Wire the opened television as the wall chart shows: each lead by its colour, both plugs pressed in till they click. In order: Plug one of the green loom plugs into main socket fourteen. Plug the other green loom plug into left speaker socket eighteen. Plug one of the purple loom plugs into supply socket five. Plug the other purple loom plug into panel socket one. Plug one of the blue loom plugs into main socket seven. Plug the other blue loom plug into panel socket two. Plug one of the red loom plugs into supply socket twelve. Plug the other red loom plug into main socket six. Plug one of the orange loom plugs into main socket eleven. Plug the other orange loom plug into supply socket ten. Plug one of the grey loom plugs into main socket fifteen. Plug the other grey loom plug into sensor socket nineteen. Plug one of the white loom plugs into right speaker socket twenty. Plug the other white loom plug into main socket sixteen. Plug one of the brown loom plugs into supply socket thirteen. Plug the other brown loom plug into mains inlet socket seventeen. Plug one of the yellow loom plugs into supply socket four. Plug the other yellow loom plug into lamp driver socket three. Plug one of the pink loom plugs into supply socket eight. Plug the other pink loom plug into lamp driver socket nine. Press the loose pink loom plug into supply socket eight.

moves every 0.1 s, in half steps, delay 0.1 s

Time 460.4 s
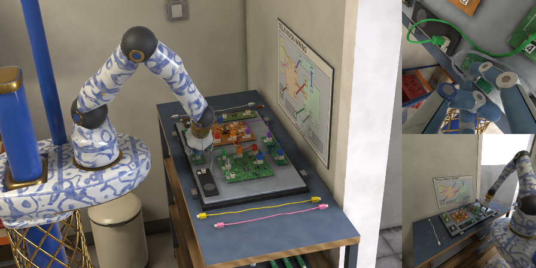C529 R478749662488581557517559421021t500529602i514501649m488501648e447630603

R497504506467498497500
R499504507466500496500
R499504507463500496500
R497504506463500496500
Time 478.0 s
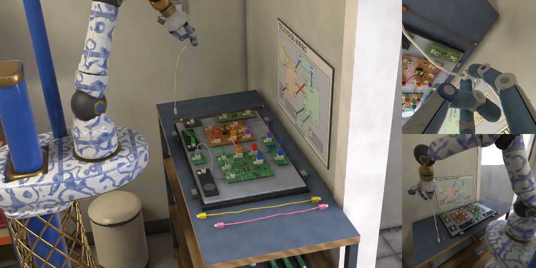C529 R473685758547587517582450527018t500528602i511501648m488502649e416615672

R467444429492486514500
R477452419492484514500
R487462407492480514500
R498474398489478515500
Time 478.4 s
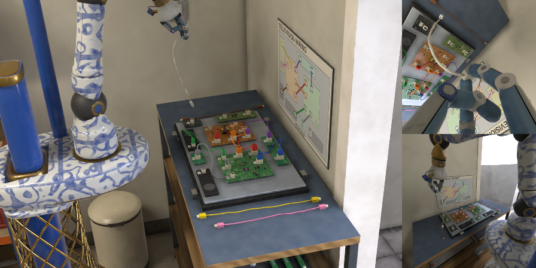C529 R468675743538591518582458538019t500528602i511501648m488502649e409611661

R509484386489474515500
R517490380491472516500
R523494374488470516500
R526498374486470515500
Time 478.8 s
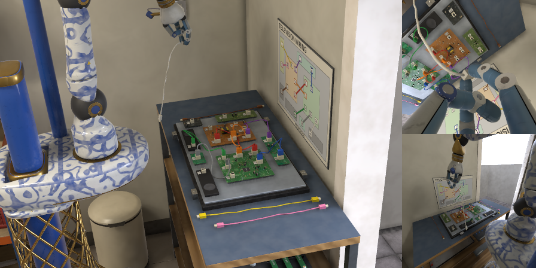C529 R470672718525595518576469557019t500528602i511501648m488502649e399608649

R527500373486470515500
R526498371486470515500
R527500373485470513500
R530500373484470512500
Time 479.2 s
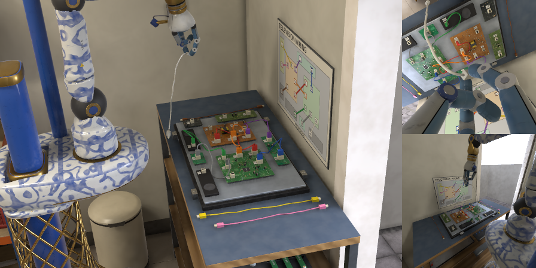C529 R476672690512598513563482575018t500528602i511501648m488502649e395608645

R530500376483472509500
R530500376483472509500
R531500374482470508500
R534500374482470508500
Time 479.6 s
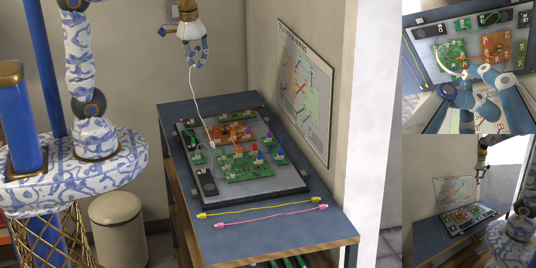C529 R483672659503600503543496590019t500528602i511501648m488502649e401608645

R534502377480470507500
R536508378480470507500
R539512381482472505500
R542516384482472502500
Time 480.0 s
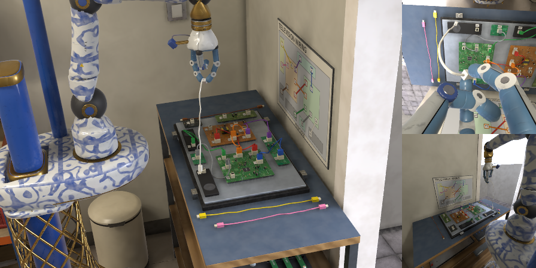C529 R491674632499600491522509597018t500528602i511501648m488502649e411609645

R543520385480472501500
R545524389482472499500
R545528398483474501500
R544530405483476501500
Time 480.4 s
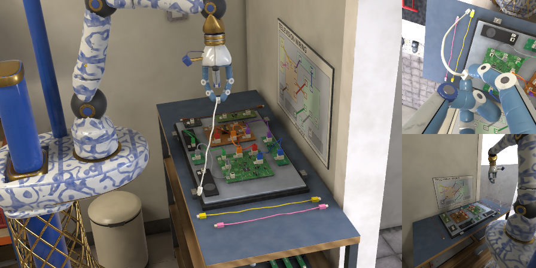C529 R500678610501598480504520598019t500528602i511501648m488502649e419611644

R542532416484478499500
R536530428489482498500
R533528438489484498500
R529526448489486498500
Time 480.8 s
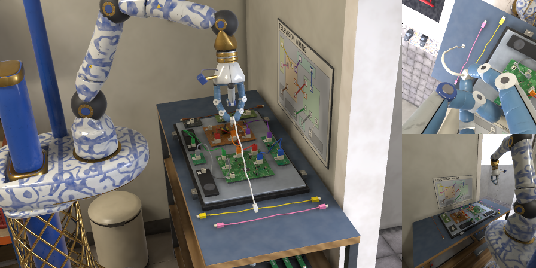C529 R508685593504596472489528595019t500528602i511501648m488502649e430615640

R524520459491490498500
R518516468494492497500
R512510478496494499500
R509504487
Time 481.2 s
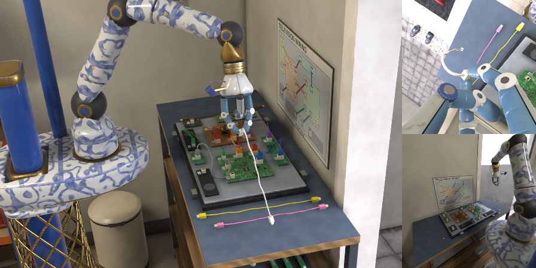C529 R513689584507594468482533593018t500528602i511501648m488502649e435618638

R505502494499498499500
R501502499
hold
hold
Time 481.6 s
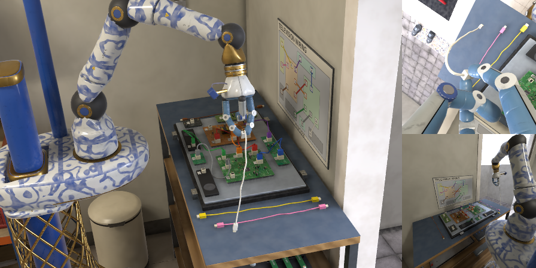C529 R514690583508594467481534592019t500528602i511501648m488502649e436618637

hold
hold
R496504504
R493510510
